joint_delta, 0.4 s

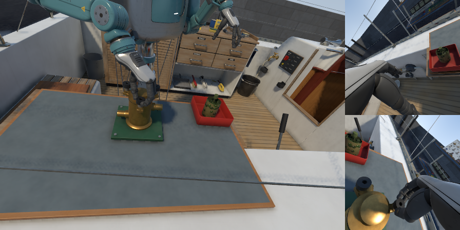R joints -6 55 -6 112 40 -52 18, 413 -378 174, 0 0 -100, 99 12 0, 18, tips 12 30 124, 24 63 125, 6 63 125. L joints 6 7 -15 143 -4 -107 15, 369 179 285, 0 0 -100, -100 0 0, 96, tips 15 12 123, 21 -106 124, 4 -106 125. Torso joints 375. Base. Camera 720 -654 464, -43 65 -63, 73 66 19

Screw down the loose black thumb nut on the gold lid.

R499472511514443460561485t510529489i497486495m500485493 L500500499500499500500500
